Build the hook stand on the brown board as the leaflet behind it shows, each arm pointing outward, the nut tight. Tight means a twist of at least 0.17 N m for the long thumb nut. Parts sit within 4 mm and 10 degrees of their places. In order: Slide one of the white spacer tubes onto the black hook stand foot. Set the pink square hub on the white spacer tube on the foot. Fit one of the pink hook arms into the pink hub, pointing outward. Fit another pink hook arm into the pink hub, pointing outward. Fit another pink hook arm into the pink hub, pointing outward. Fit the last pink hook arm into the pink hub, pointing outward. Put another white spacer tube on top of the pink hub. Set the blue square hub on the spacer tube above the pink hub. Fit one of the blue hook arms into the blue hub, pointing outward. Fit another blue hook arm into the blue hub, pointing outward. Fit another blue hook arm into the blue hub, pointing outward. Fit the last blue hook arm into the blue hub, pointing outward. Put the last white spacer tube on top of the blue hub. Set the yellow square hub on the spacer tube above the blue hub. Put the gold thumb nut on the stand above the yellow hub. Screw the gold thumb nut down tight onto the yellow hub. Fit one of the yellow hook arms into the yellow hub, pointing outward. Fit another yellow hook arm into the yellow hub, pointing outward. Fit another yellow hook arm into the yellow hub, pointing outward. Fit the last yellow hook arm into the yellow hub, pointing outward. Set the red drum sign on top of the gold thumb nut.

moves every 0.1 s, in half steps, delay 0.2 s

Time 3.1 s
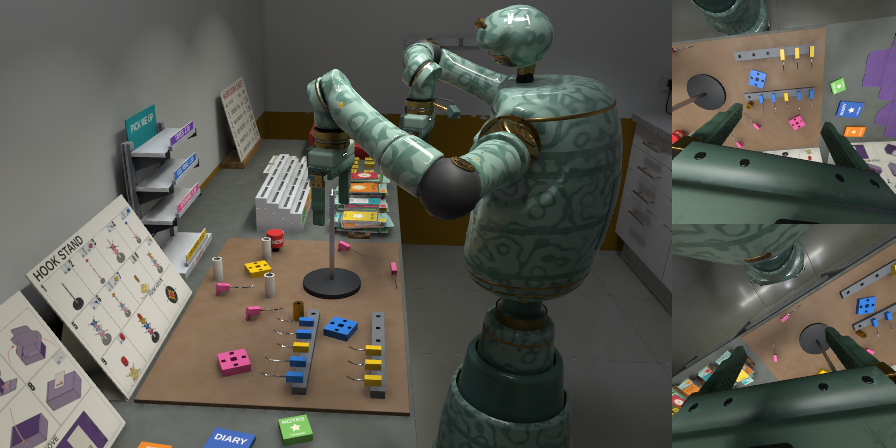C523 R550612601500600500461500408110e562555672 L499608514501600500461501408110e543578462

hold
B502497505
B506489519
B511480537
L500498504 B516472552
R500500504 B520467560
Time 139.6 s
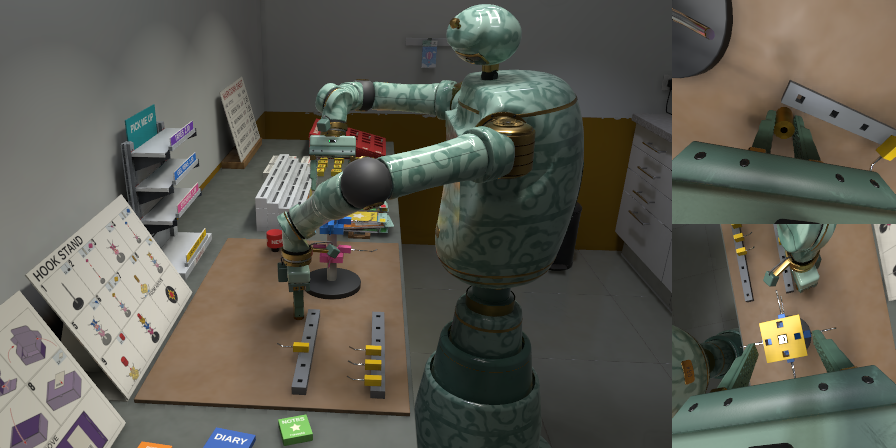C523 R498625597497590457400500505077e520584689 L480686555501600501513501401024e515590504

R464506561 L503448503
R451536571 L507432509499500502500
R445558577 L510414517499498502500
R445576575 L513398525499494502500
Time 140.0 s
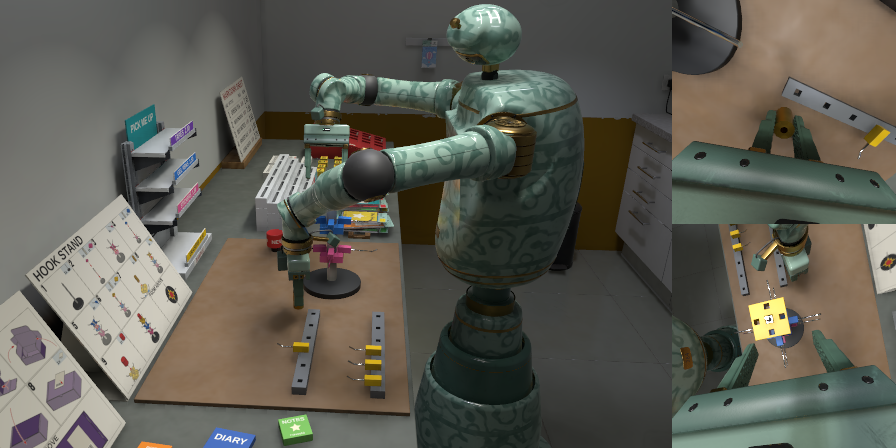C523 R493622607498590457400500505077e523582696 L480677555500600502512501401024e515585502

R447588571 L514386534499490502500
R450594564 L516380541498486504500
R453596556 L516378545498482504500
R459590546 L514378549499476502500e511410537
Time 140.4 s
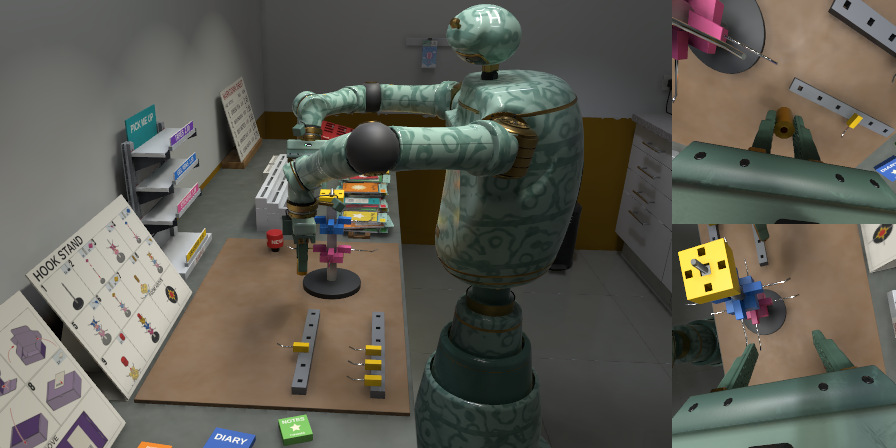C523 R481638623498590457400500505077e528590702 L483656560498600501517501401024e517571501

R468578536 L512382555499472502500
R477556523 L513394564500462500500
R486534514 L517410570501454498500
R493514506 L522440567502452496500
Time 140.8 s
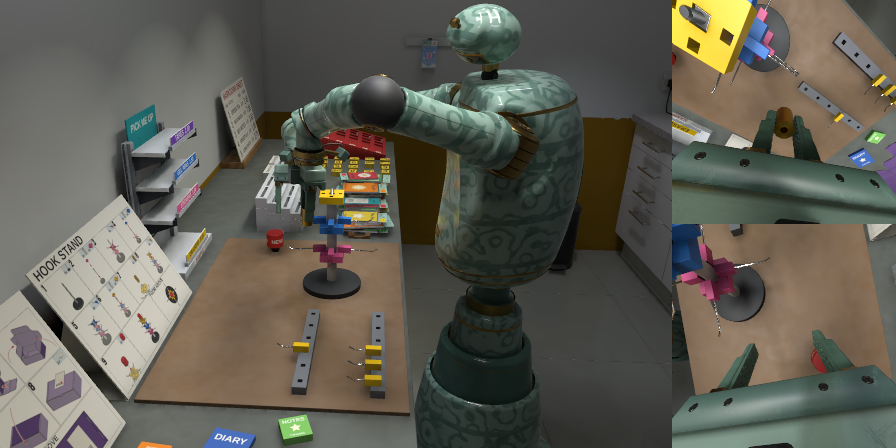C523 R472657634498590457400500505077e529598702 L486630570496600499533501406024e519553508

R499504502 L525468560503454497500
L522492541503464497500
L517506522503476497500
L510506508503488497500
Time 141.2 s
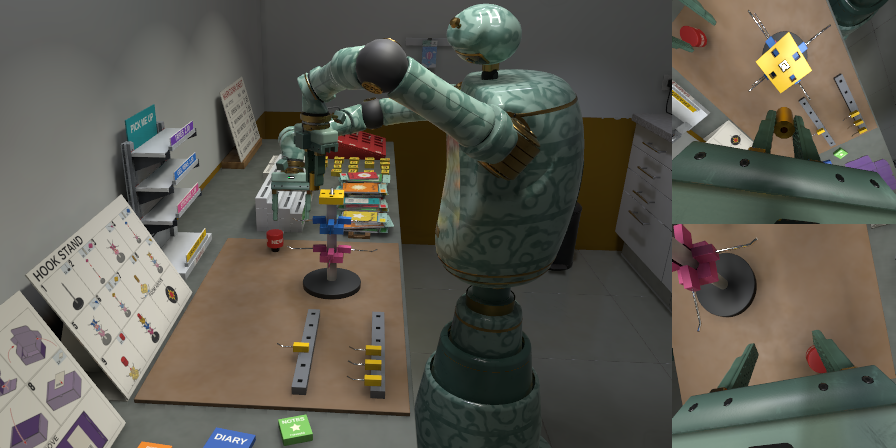C523 R470662636498590457400500505077e529600701 L490616585498600498564500423024e521541522

L503502503
L502500501
hold
L502498501
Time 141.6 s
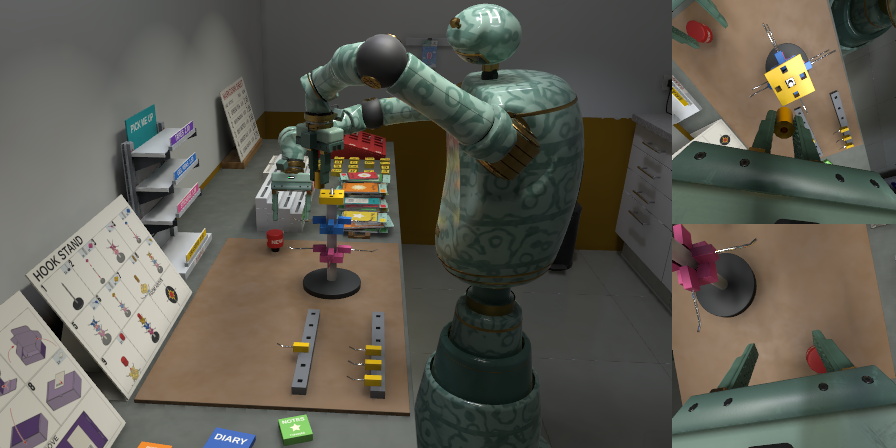C523 R470662636498590458400500505077e529600701 L492617588500600500572500431024e521540524

L507498505
L513498512
L523500523
L531502530501500498500
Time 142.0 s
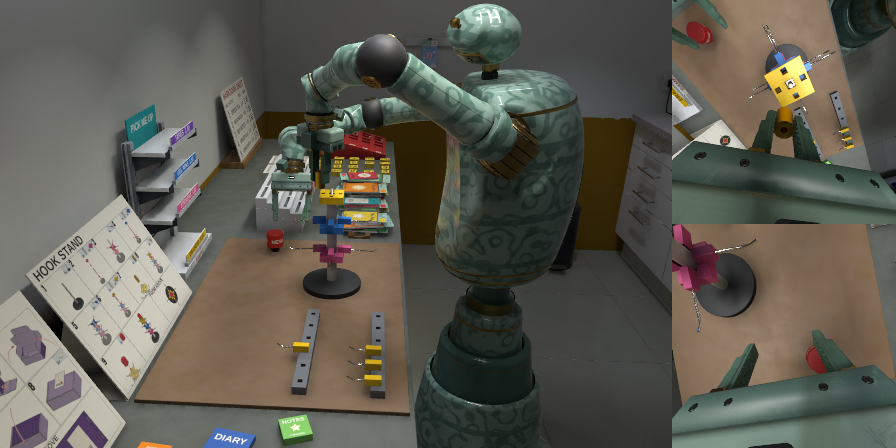C523 R470662636498590458400500505077e529600701 L493617588500600500572500431024e521540525

L530502527
L522504520
L513508512
L507510505
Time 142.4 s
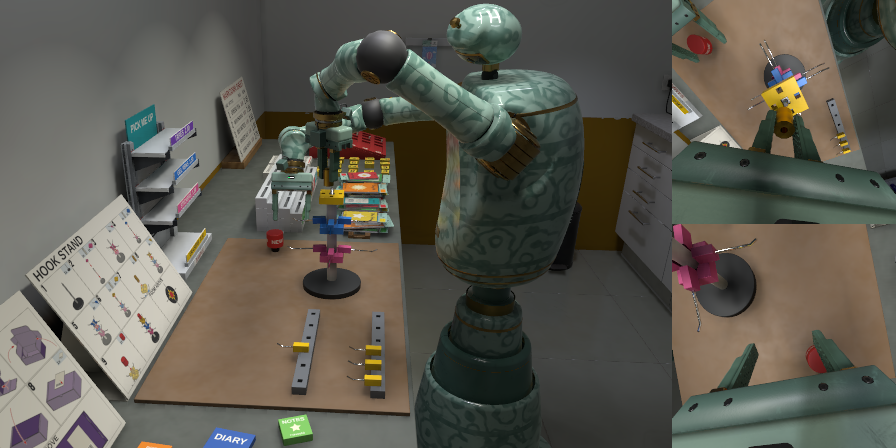C523 R470662636498590457400500505077e529600701 L498618594501600500572499431024e522538529

L502510501
L500510500
L500508500
L502504501502500501500
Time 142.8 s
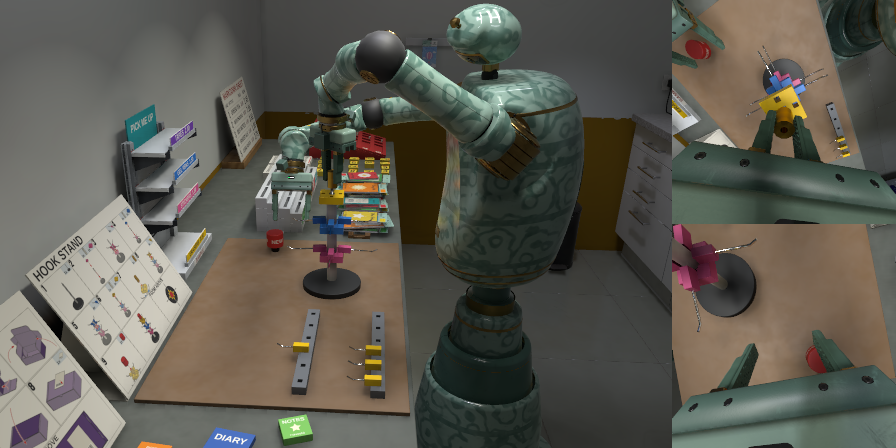C523 R470662636498590458400500505077e529600701 L500620595501600500572499431024e521539530

hold
hold
hold
L502502501
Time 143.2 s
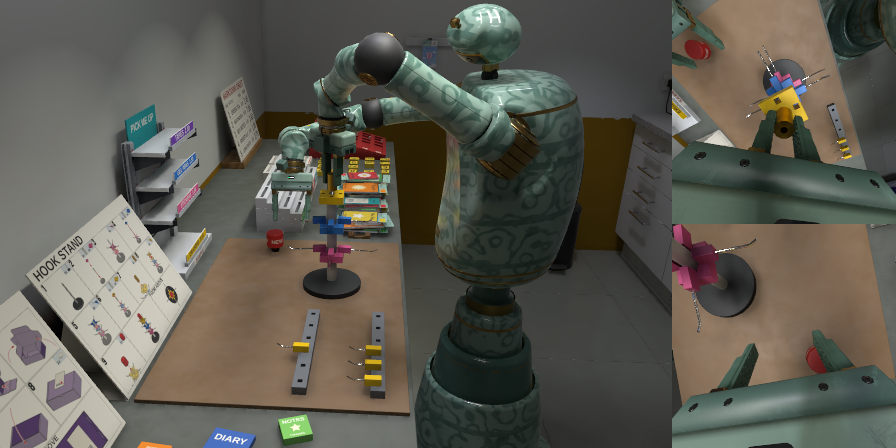C523 R470662636498590458400500505077e529600701 L500621595501600501572500431024e521539530

L502504501
L502506501
L502504501500508500500
L502502501498544499500
L502500501498582499500
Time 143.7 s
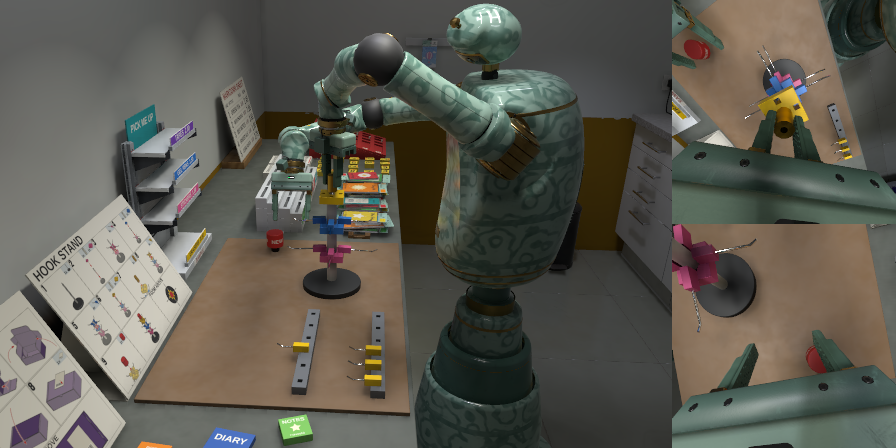C523 R470662636498590458400500505077e529600701 L500622595501600501572500431024e520540530

L502502501498600499500
L502502501498604499500
L502502501498606499500
L502502501498606499500
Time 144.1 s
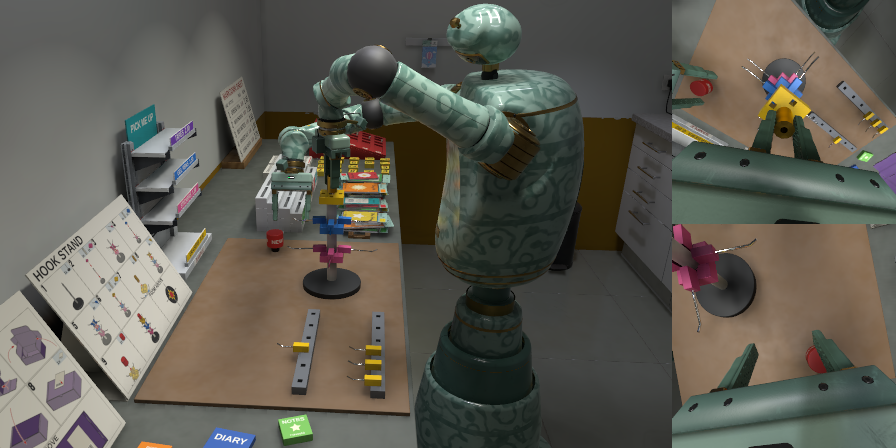C523 R470662636498590458400500505077e529600701 L500622595501600500529500404024e517546527

L503502499498604499500
L503502499496604500500
L501502498496604500500
L501502498496606500500
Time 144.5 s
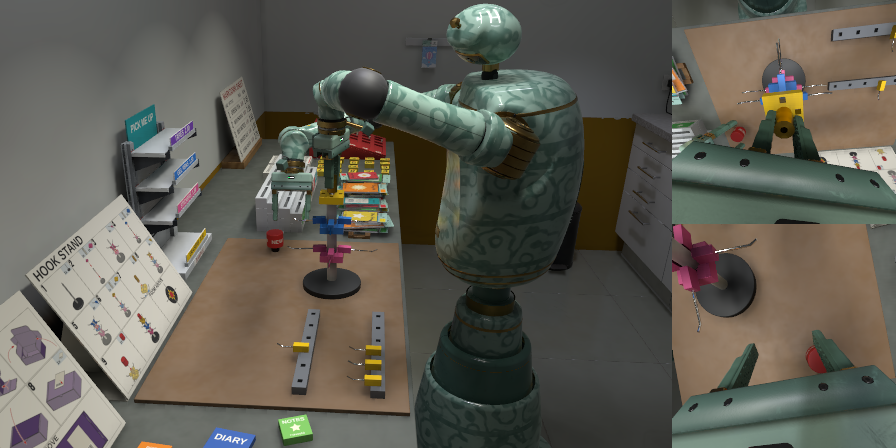C523 R470662636498590458400500505077e529600701 L500622595501600500453501412024e513555524

L501502498496606500500
L501502498497604501500
L500502500497604503500
L500502500497604503500e490550502
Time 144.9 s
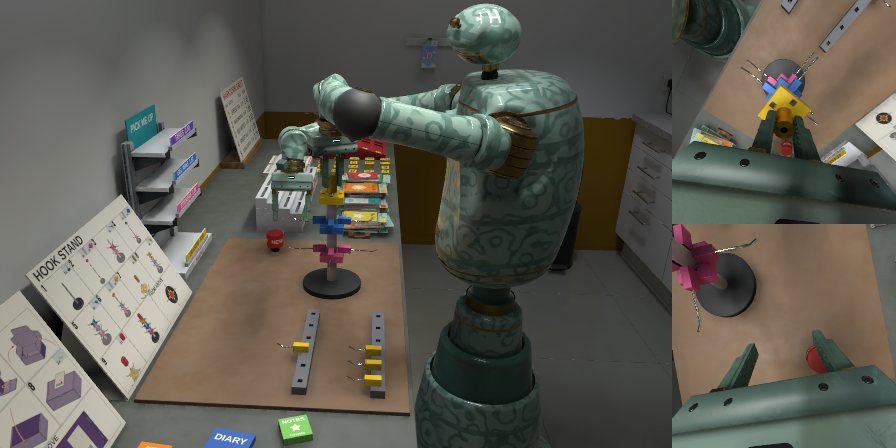C523 R470662636498590457400500505077e529600701 L500622595501600499404501472024e511564523

L500504500497604501500
L500504500497604501500
L500504500499604502500
L500504500497606501500
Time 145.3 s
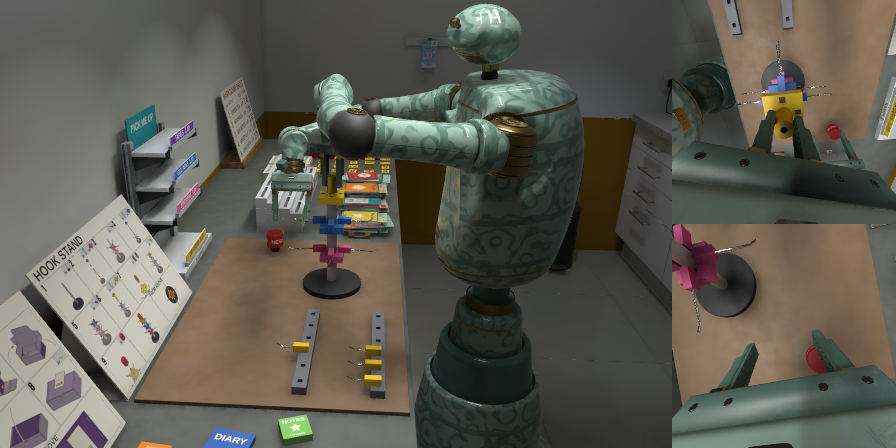C523 R470662636498590458400500505077e529600701 L500622595500600499412500547024e509574523

L500504500497606501500e497548507
L500504500497604501500
L500504500498604499500
L500504500498606499500
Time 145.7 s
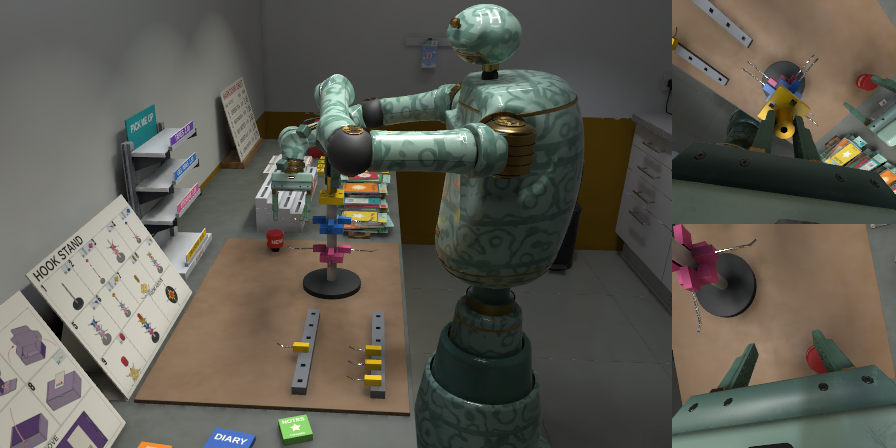C523 R470662636498590458400500505077e529600701 L500622595499600500472500596024e508582524

L500504500497604501500e501524507
L500504500497604501500e501506503
L500504500496606500500e500500500
L500504500496606500500e499500502
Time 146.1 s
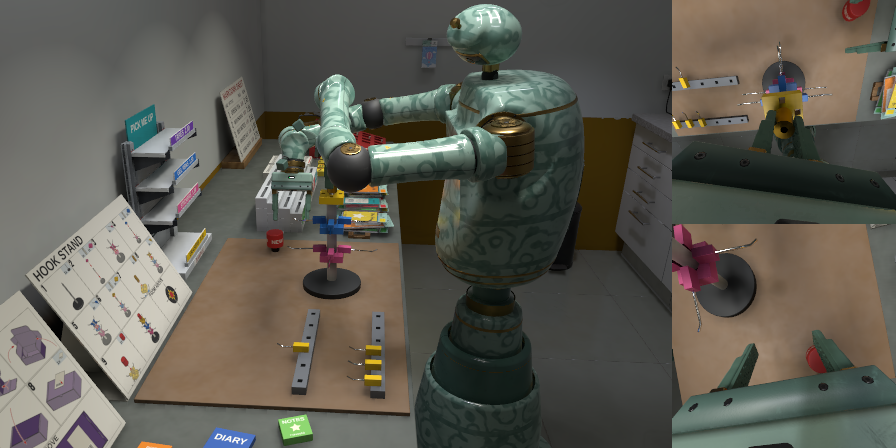C523 R470662636497590458400500505077e529600701 L500622595499600502547499588024e508590525

L500504500496604500500e499498502
L500504500496596500500e499498502
L500504500497562501500
hold
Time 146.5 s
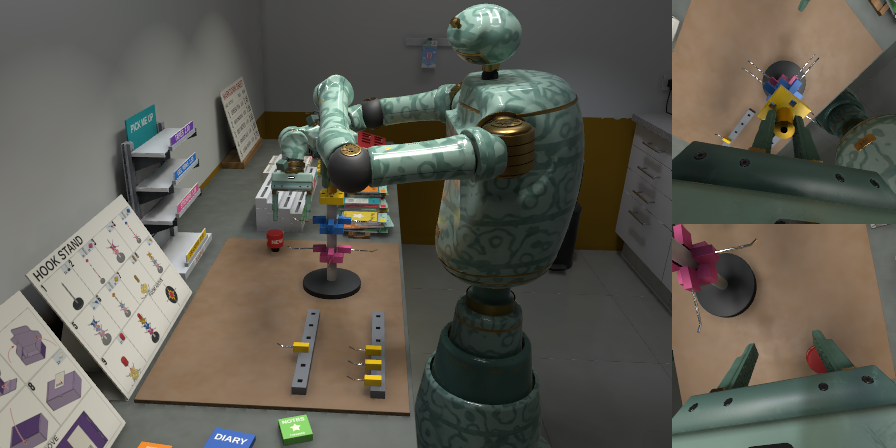C523 R470662636498591458400500505077e529600701 L500622595500600503596499529024e508590525

hold
hold
L500504500497500501510
L500504500497500501509
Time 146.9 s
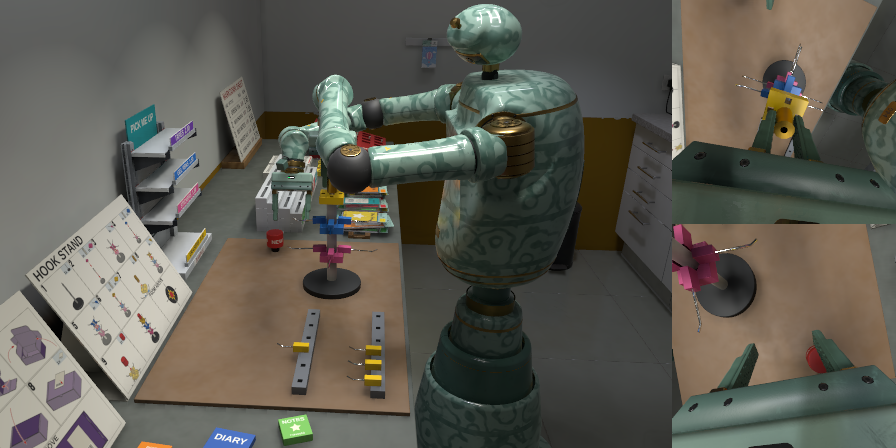C523 R470662636497590458400500505077e529600701 L500622595501600502600499502024e508590525

hold
hold
L502498501499478502500
L502498501501436503500
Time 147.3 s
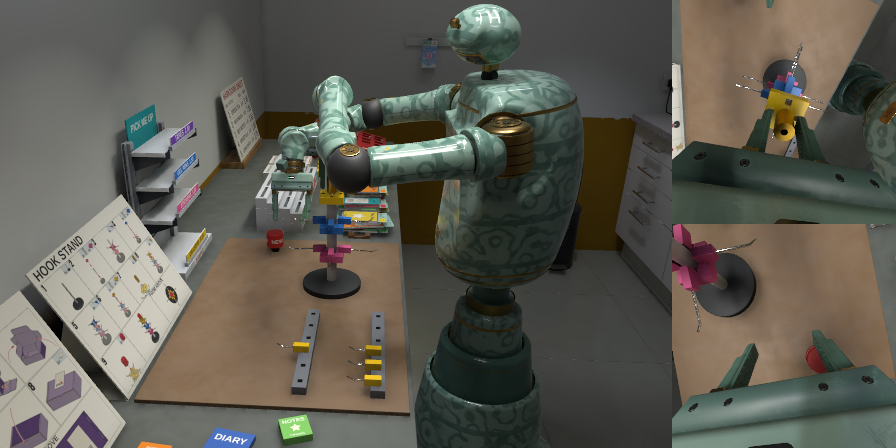C523 R470662636498590457400500505077e529600701 L500623595501600501600499502033e508590526

L500498500502406501500
L501498498502398501500
L501498498502396501500
L500498500502396501500
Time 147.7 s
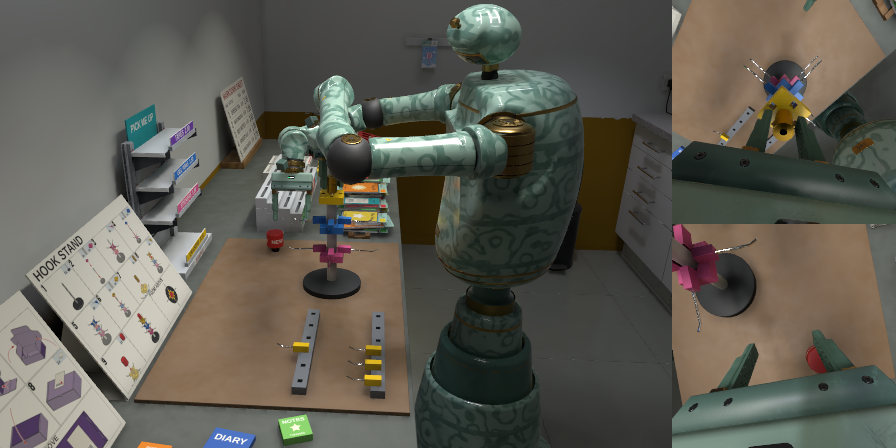C523 R470662636498590457400500505077e529600701 L500623595500600501586500551033e508585524

L500498500502396501500
L500498500502398501500
L503498499502398501500
L503498499502398501500e506466502
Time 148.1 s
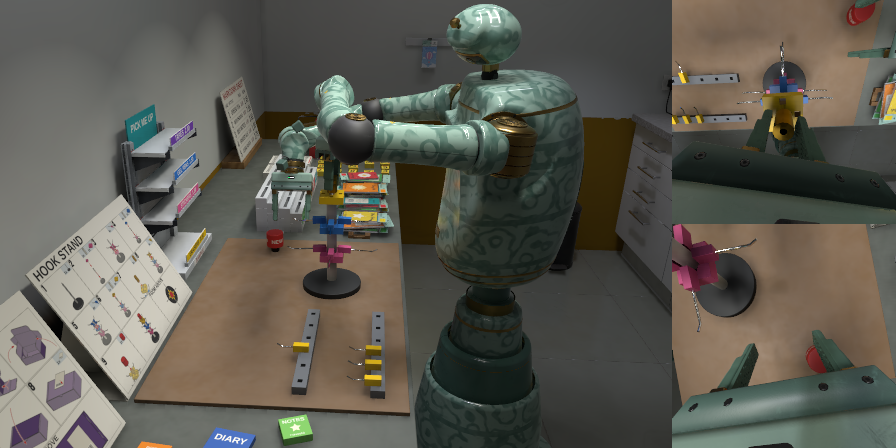C523 R470662636498590457400500505077e529600701 L500623595499600500524500597033e509575523

L500498500502396501500
L500500500502396501500
L503500499502398501500
L503498499502398501500
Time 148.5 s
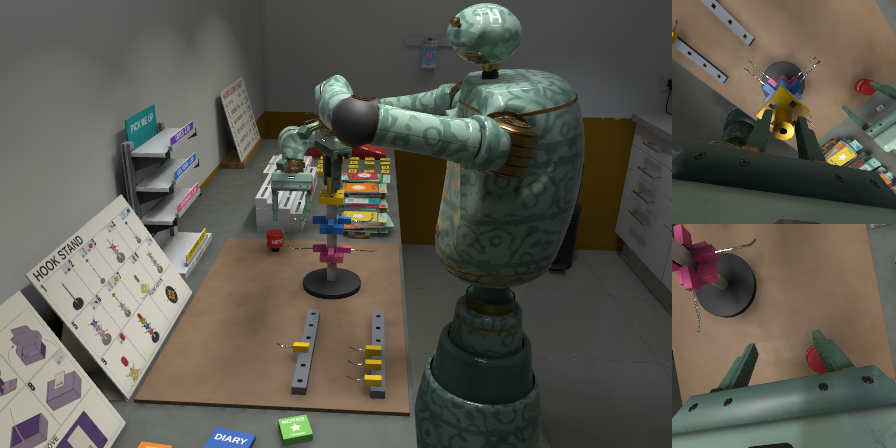C523 R470662636498590457400500505077e529600701 L500623595499600499449500586033e510566523

L503498499502396501500
L502498501502396501500
L502498501502398501500
L500498500502398501500
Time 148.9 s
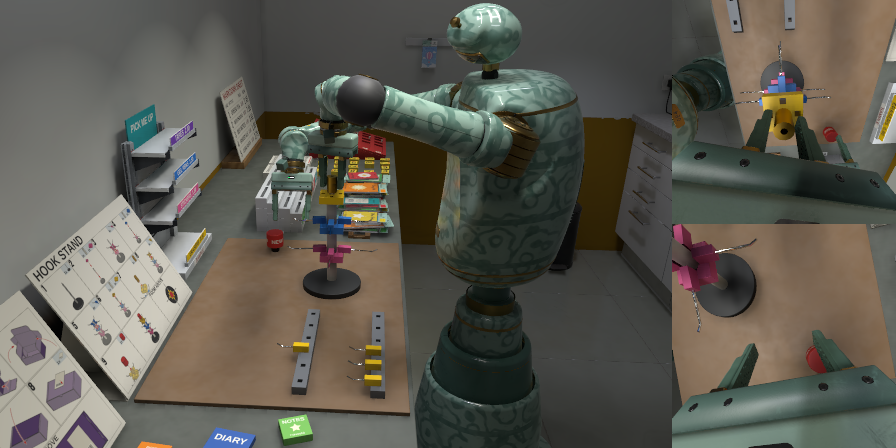C523 R470662636498590457400500505077e529600701 L500623595499600499403499524033e512557524

L503498499503398499500
L503498499503398499500
L502498501500396500500e523454523
L502498501500396500500
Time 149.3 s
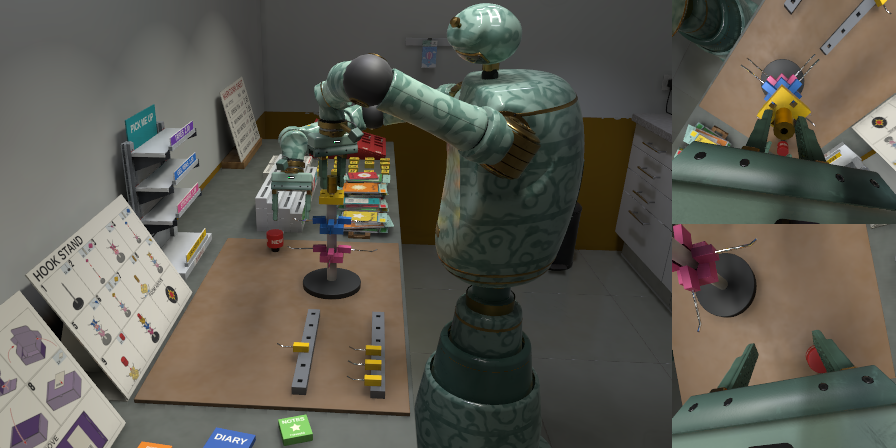C523 R470662636498590457400500505077e529600701 L500623595500600499414500449033e516549527

L502498501502398501500e517470511
L500498500502398501500e506490502
L501500498502396501500e499502497
L503500499502398501500e499502497
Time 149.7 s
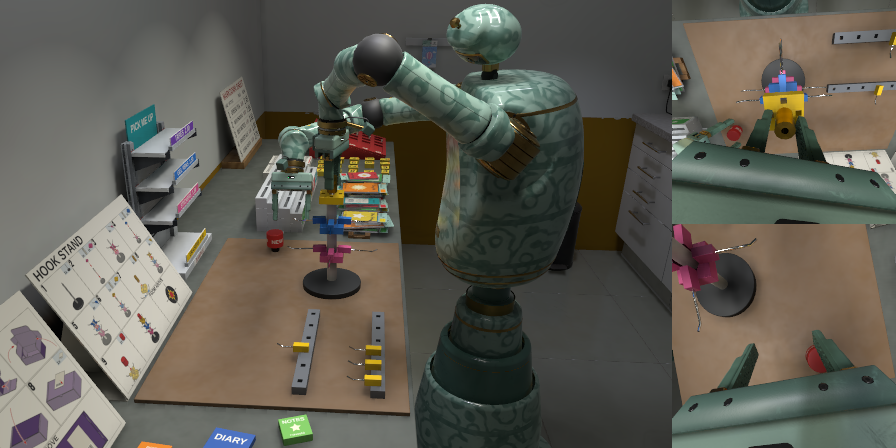C523 R470662636497590457400500505077e529600701 L500623595501600499475500403033e520540531

L502498501502398501500e499502497
L502498501502396501500e504494502
L500500500500420500500
L500498500500462500500
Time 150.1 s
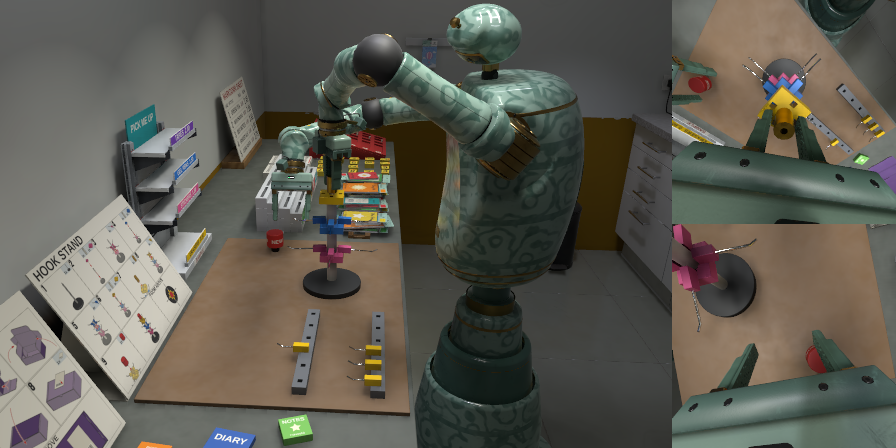C523 R470662636498590457400500505077e529600701 L500623595501600500551500414033e520540531

hold
hold
hold
L502500501500500500486
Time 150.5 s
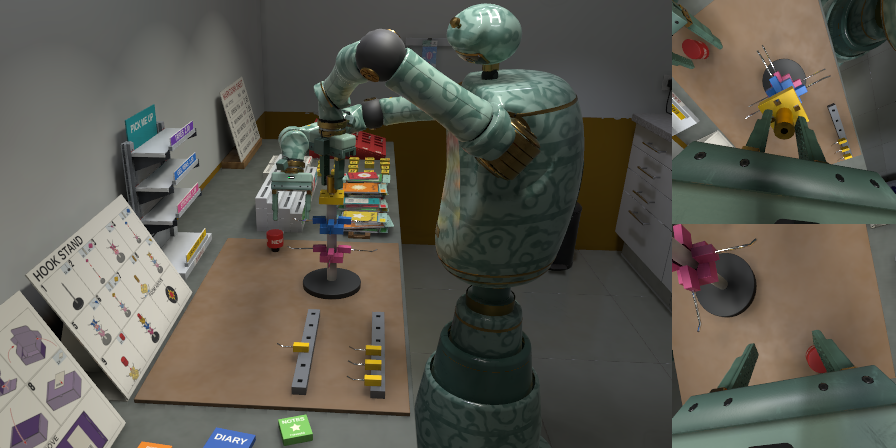C523 R470662636498590457400500505077e529600701 L500623595501600500572500431033e521538532

hold
hold
hold
L502500501500524500494
L502500501500566500500
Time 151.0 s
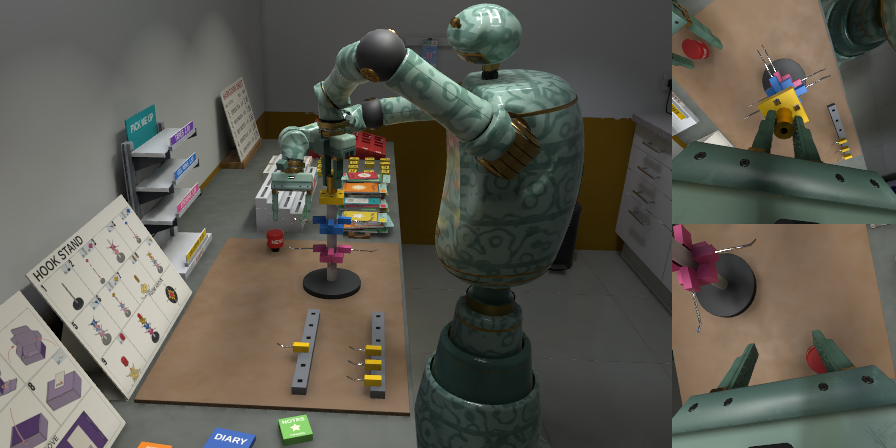C523 R470662636498590458400500505077e529600701 L500623595501600500572500431024e521538532

L502500501498594499500
L502500501498602499500
L500502500498604499500
L500502500498606499500
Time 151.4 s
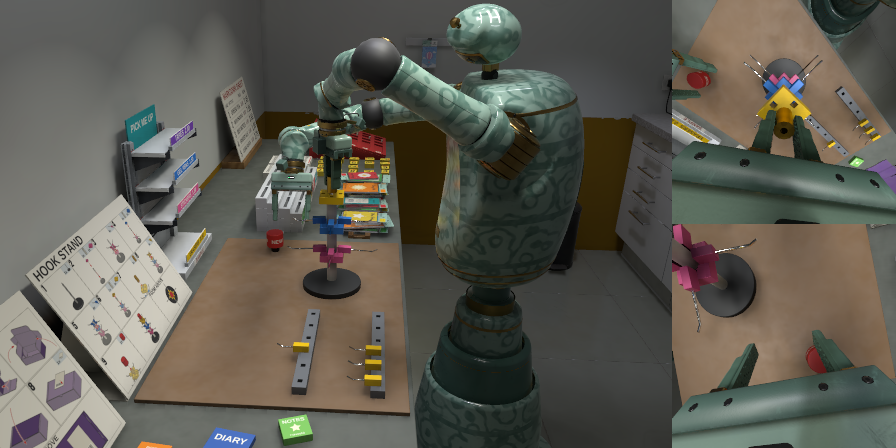C523 R470662636498590458400500505077e529600701 L500623595501600500538500407024e518543529

L500502500498604499500
L500502500496604498500
L500502500496604500500
L500502500497604501500
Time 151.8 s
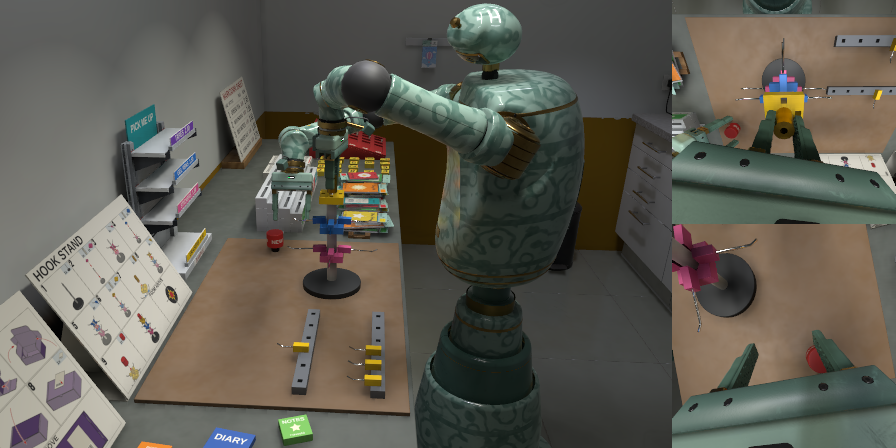C523 R470662636497590458400500505077e529600701 L500623595501600500461500408024e514552525

L500502500497604501500
L500502500496606500500
L500502500497606501500
L500502500497604501500
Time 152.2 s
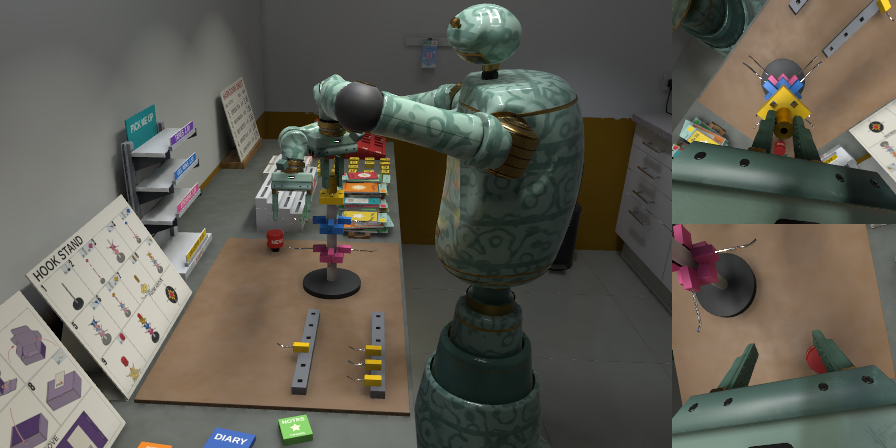C523 R470662636498590458400500505077e529600701 L500623595501600500408500462024e511561524

L500502500497604501500e490548502
L500502500497604501500
L500504500499604502500
L500504500499604502500
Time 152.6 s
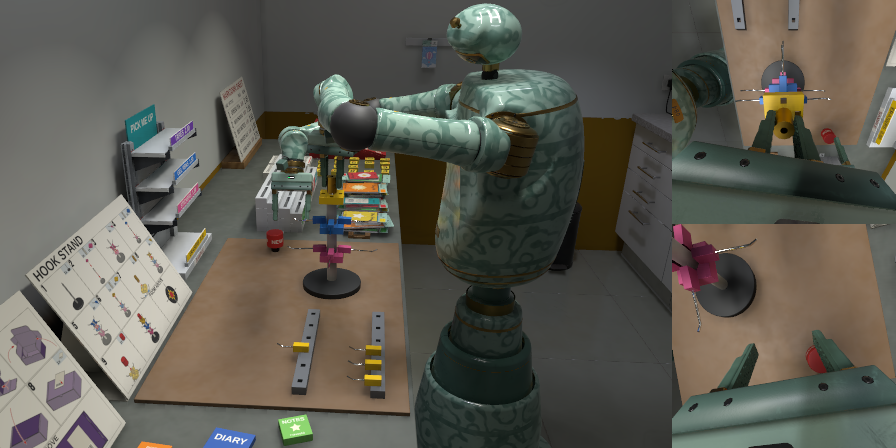C523 R470662636498590458400500505077e529600701 L500623595500600499408500539024e509570523

L500504500497604501500e496548505
L500504500498604499500
L502504501498604499500
L502504501498604499500
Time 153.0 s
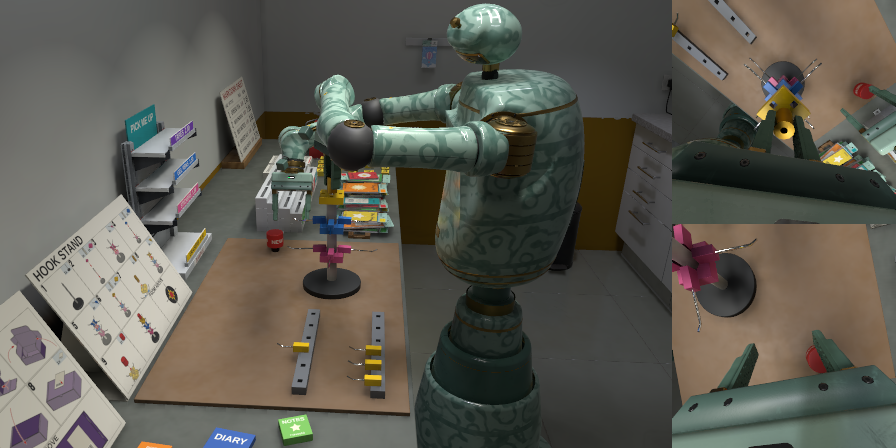C523 R470662636497590457400500505077e529600701 L500623595499600500462500593024e508579524

L502504501498606499500e501546509
L502504501498606499500e501534509
L502504501496604498500e500512504
L502504501496604500500e500500500
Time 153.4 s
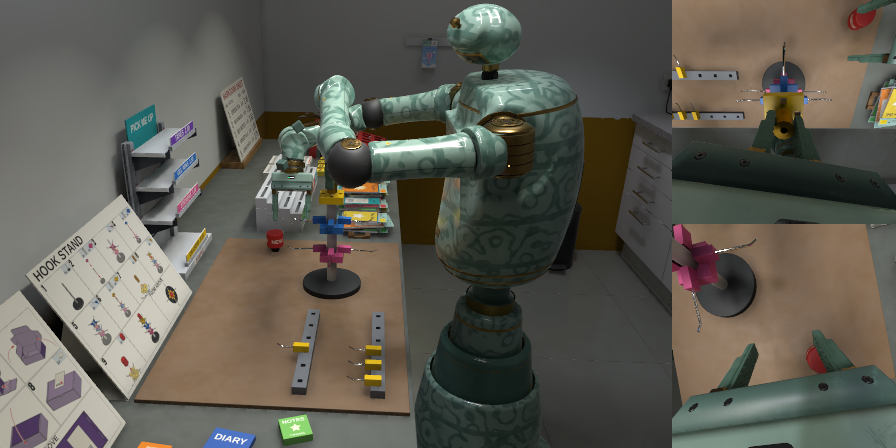C523 R470662636498590457400500505077e529600701 L500623595499600501539499592024e508588525

L502504501496606500500e499502502
L500504500496606500500e499502502
L500504500497580501500
L500504500497538501500
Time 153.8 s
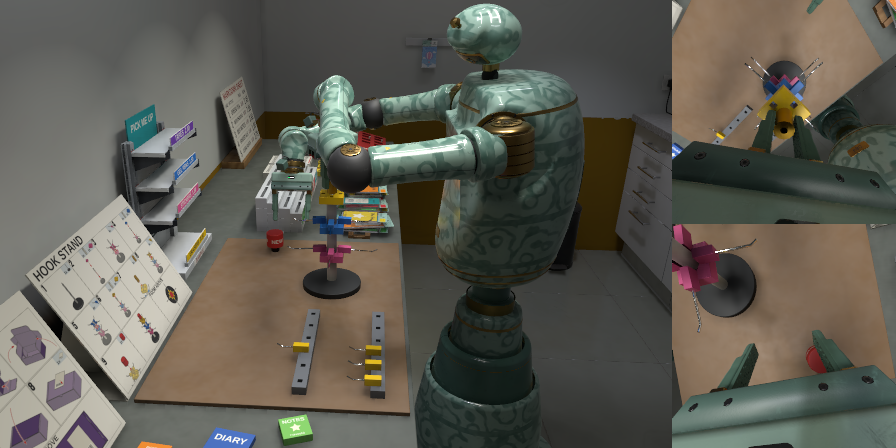C523 R470662636498590458400500505077e529600701 L500623595500600502593499538024e508590525

hold
L500504500499502502500
hold
hold
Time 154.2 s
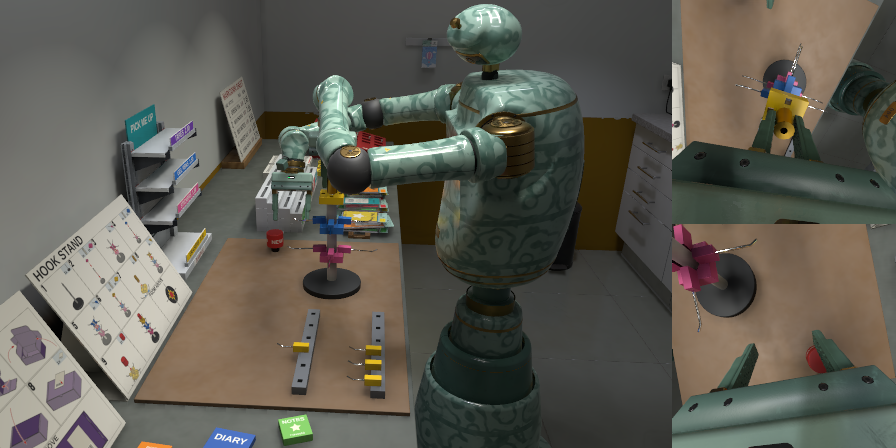C523 R470662636497590458400500505077e529600701 L500623595501600502600499502024e508591526

L500504500499500502510
L500504500499500502509
hold
hold
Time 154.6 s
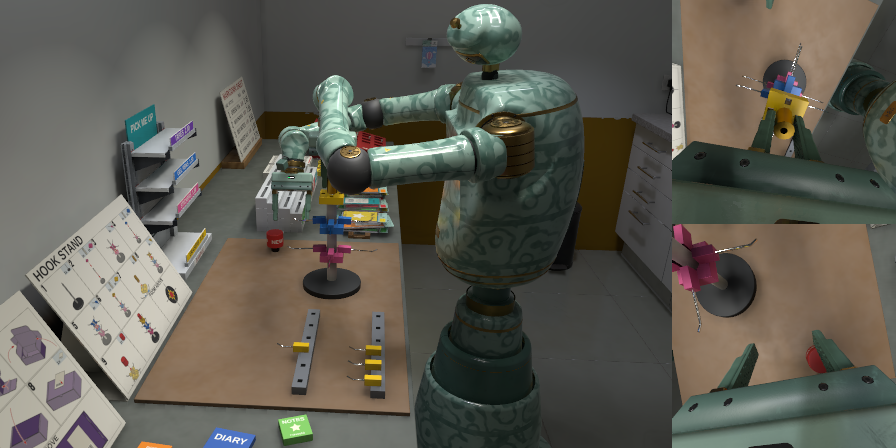C523 R470662636497590458400500505077e529600701 L500623595500600502600499501035e508591526

L503498499500476500500
L502498501500434500500
L500498500502406501500
L500498500502398501500
